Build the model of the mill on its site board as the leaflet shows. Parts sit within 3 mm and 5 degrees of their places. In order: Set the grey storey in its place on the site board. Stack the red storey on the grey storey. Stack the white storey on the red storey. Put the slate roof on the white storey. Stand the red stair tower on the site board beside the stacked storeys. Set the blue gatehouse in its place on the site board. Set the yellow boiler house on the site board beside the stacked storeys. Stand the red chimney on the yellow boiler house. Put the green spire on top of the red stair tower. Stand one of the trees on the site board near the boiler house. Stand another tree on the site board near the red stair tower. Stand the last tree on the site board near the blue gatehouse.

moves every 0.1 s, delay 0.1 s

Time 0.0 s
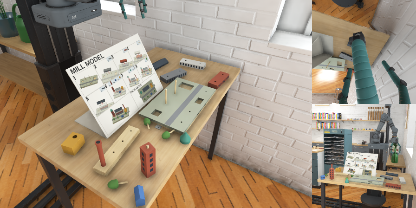C538 R477592570519598493457515589128e440473546

hold
R500502500
R500509500e500509500
R500517500e500518500
R500524500e501522501
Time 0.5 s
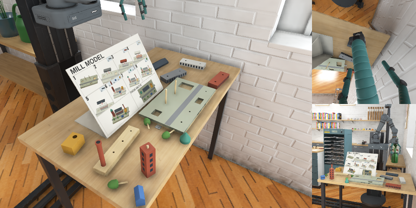C538 R476596570519598493457515589128e440477546

R500524500e502522503
R500522500e501521501
R500521501e500520500
R500520500e500520500
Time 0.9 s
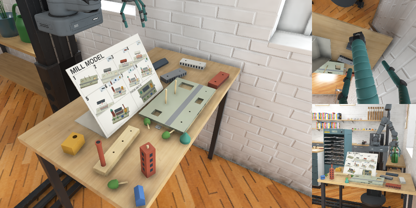C538 R477606570519598493457515589128e441486547

R500518500e499519498
R500513500e497517496
Re497509496
hold
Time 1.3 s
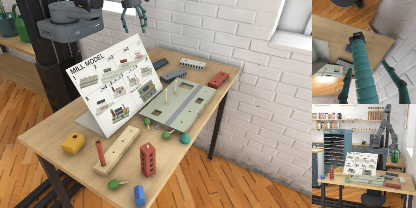C538 R477612570519598493457515589128e440493546

hold
hold
hold
R506504494501504500500
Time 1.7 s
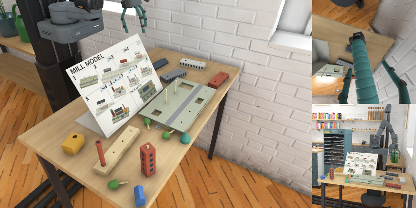C538 R477611570519598493457515589128e440493546

R511507488502509500500
R513508486503513500500
R513507487504516500500
R512506487504518500500
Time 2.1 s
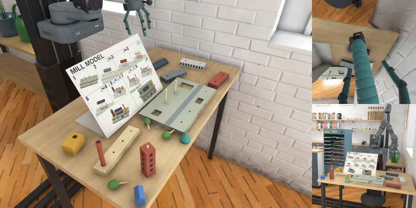C538 R482615564518598494474511596128e444495544

R511505488504519500500
R511505488503519500500
R511505488503518500475
R511505489504518499500
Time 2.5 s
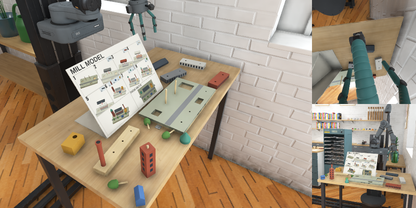C538 R486617559516599494502506600128e448496542

R511505489504518499500
R511504488503518500500
R511504488503518500500
R511505489503519500500
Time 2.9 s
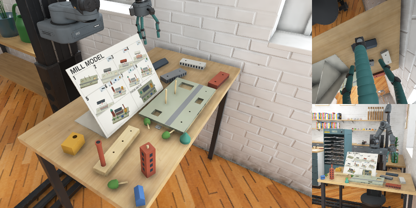C538 R491619554515599495530501595103e452498539

R511505488503519500500
R511504488503518500500
R511504488503518500500
R511504489503518500500
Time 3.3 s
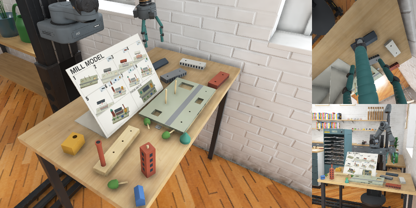C538 R496621549513599495556497583103e456500537

R510504488503518501500
R511504488502519501500
R511505488502519500500
R511504489502518500500
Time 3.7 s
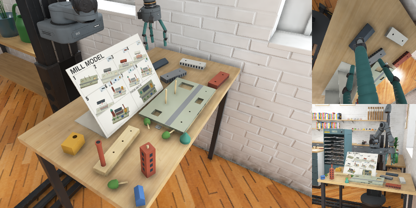C538 R501623544510599496577495564103e460502534

R511504488503518500500
R511504488503518500500
R511505487502519500500
R511505488502519501500
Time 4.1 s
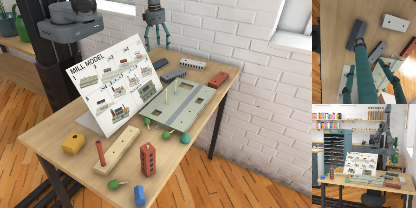C538 R505625539509600497592493539103e464505531

R512504488502518501500
R512504488502518500500
R511505488501519500500
R511505488501519500500
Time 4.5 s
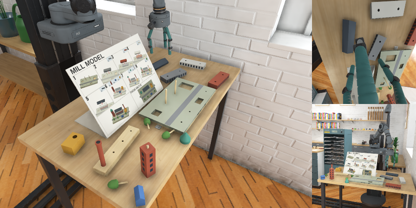C538 R510627534507600497599494511103e469508528

R511505488502518500500
R511505488502518501500
R511505487501519501500
R511505488501518501500
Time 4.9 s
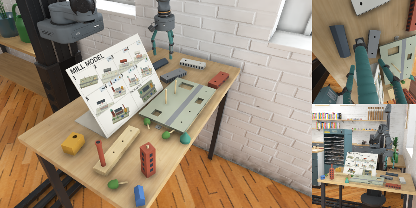C538 R515629528505600498598495483103e473511525

R511505489501518500500
R511506488501518500500
R511507488501519501500
R511508488501519501500
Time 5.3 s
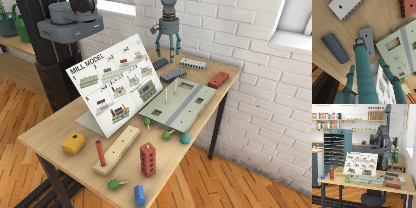C538 R520632523503600499590497456103e477515522

R511508488501518500500
R511509488501518500500
R511511489501518501500
R510515490500517501500
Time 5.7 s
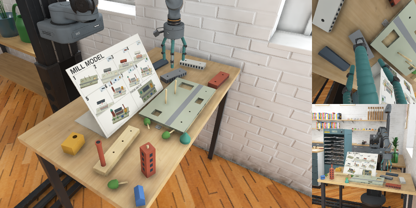C538 R525636518501600500574499432103e482521519

R509518491500515501500
R505518494500511500500
R503516497500506499500
R501510499
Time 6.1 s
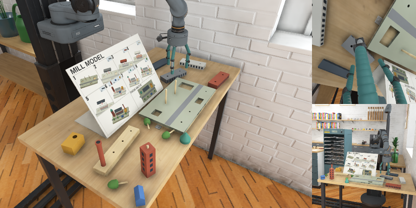C538 R527644515500600500561500421103e486528517

hold
hold
hold
hold
R500508504500499500496
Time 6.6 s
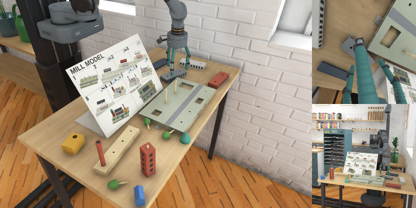C538 R527644515500600500561500421103e486528517

R500517506500499501489
R500522505
R501522502500500500492
R500517500
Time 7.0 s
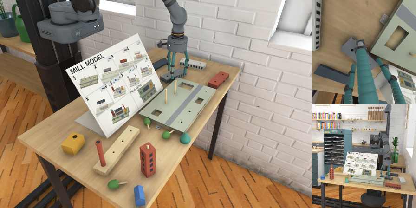C538 R527653517499600500562500421089e489534519

R500511499500500499489
R500505500
R499500501
hold
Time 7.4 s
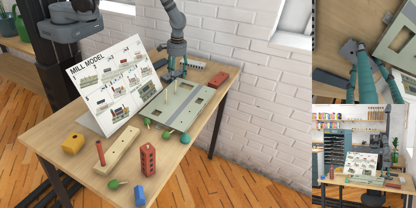C538 R527656517500600500562500421078e490536519

hold
hold
R500500500500500500488
hold
hold
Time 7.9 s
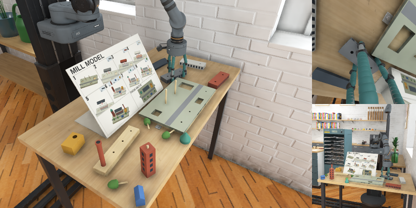C538 R527655517500600500562500421077e490536519

hold
hold
hold
R500497500
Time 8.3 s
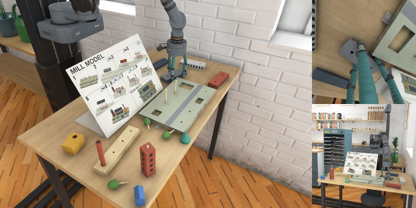C538 R527655517500600500562500421076e490536519

R500490500
R500486500
R499488500
R500492500
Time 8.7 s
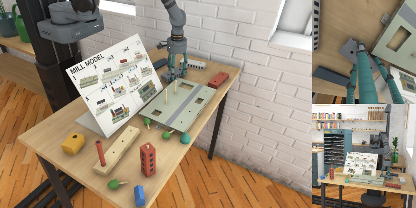C538 R527651517500600500562500421076e488532519

hold
R500499500
hold
hold
R499489504500499500500
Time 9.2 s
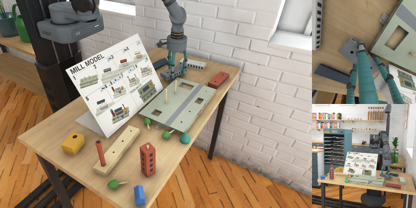C538 R527650517500600500562500421076e488532519

R497479511500497500500
R493479525500494500500
R490486539500492500500
R489493547500491501500
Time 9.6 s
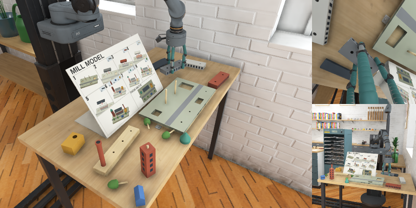C538 R525643525501600500567499425076e485524525

R488498550501490501500
R487501550501490500500
R486501549500490500500
R486502549500490500500
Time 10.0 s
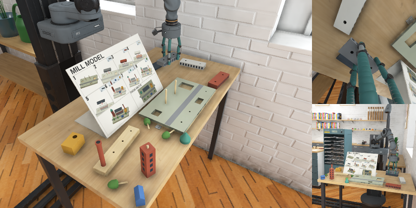C538 R520642546501600500577500436076e483522540

R487503550501490500500
R487503550501491500500
R487503550501491500500
R487504549501490500500
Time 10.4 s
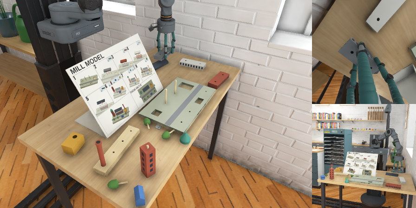C538 R514643568501600500585500448076e480523555

R488507547500490500500
R490513541500491500500
R492519532501493500500
R495520518501496500500
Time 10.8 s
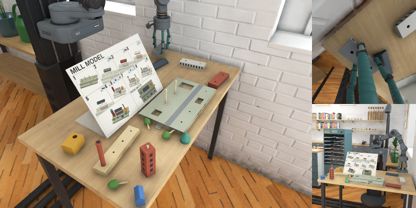C538 R509648587500600500592500460076e479528568

R498516506
R500508501
R500502500
hold
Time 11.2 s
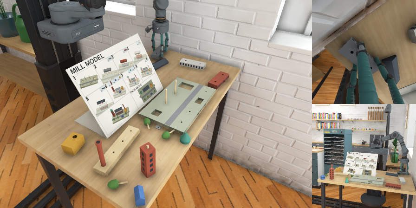C538 R508654590500600501593500462076e480531570

hold
hold
R500503500
R500505500
R500506500500499499500
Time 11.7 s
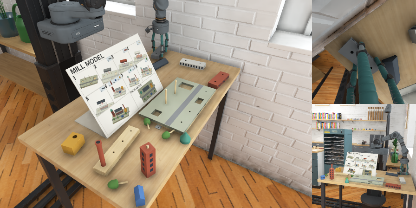C538 R508655590500600501593500462076e480532571

R500505500
hold
R500503500
hold
hold
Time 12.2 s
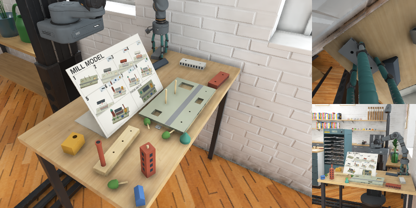C538 R508655590500600500593500463076e481533571

hold
R500502500501501499512
R501501500
hold
hold
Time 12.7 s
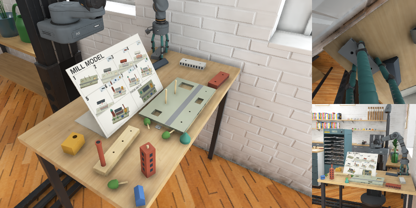C538 R508656590501600501593500463088e481533571

hold
R500487500
R500474500
R499469499502505498500
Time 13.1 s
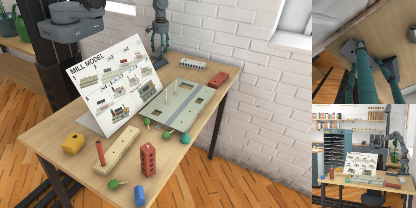C538 R508650590501600501593499462088e479529569

R499473498504511496500
R499480498506514495500
R499487498508515496500
R499491498509516496500
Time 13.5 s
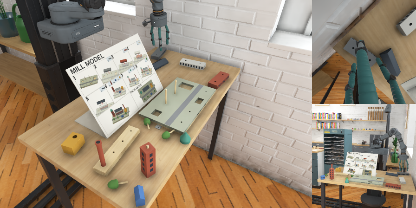C538 R508641590509599509584497445088e474519563

R499492498509516497500
R498493498509516497500
R498494498510516498500
R498495497511516499500
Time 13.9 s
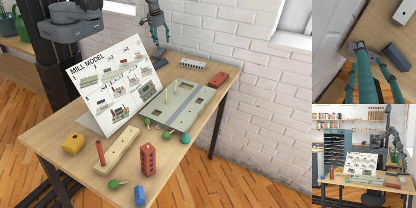C538 R507638589518597519567502426088e469516556

R498495497512515499500
R497495498512514500500
R497495499513514501500
R498496499513514502500
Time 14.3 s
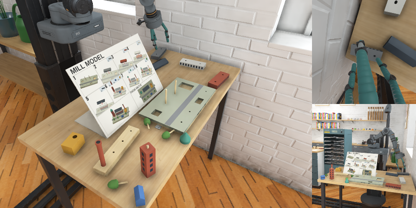C538 R506636587524592531548516414088e460521544

R498497499513513503500
R498498499514512503500
R498498499514512503500
R497498499514512504500
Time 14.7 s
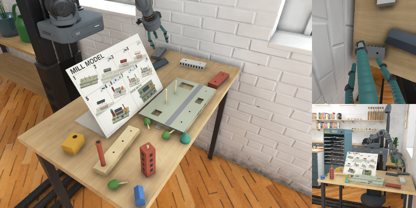C538 R506635587528586543530535411088e450529534

R498499499515512505500
R498501498515512506500
R498501498514511507500
R498502498514510507500
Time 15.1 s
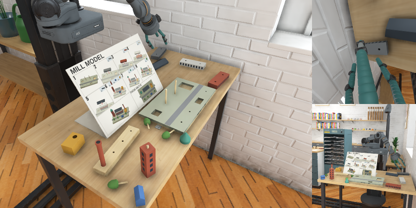C538 R504635586530578555510555417088e444536528

R498502498514510508500
R498503498514510509500
R498504499514509509500
R498506499513508509500
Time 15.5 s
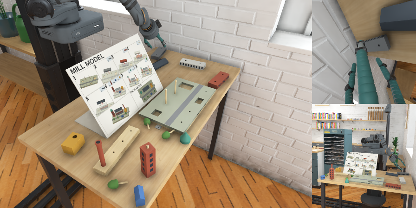C538 R504636586529569566490571430088e443542524

R499506499512507508500
R500506500509505506500
R500506501505503504500
R500504502502501502500
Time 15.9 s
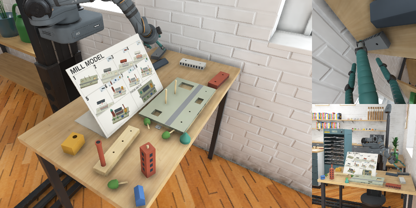C538 R504639586529563572477578441088e445548521

R500502501501500501500
hold
hold
hold
R500509502500501499497
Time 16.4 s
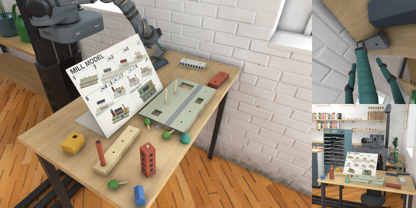C538 R504639586528562573477578442088e445549521

R500518504500501499489
R501522508
R504520510500500499492
R504516508
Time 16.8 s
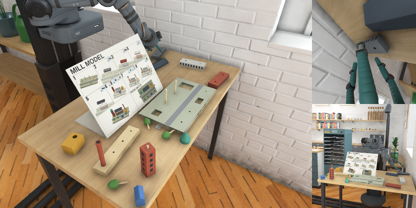C538 R504646588529562573477578442076e447557523

R502510505500500500492
R500505502
R499503499
hold
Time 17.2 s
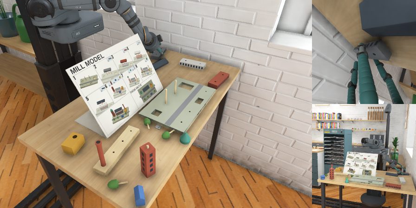C538 R505651590529562573477579442066e447560524

hold
hold
R501500500500500500488
hold
hold
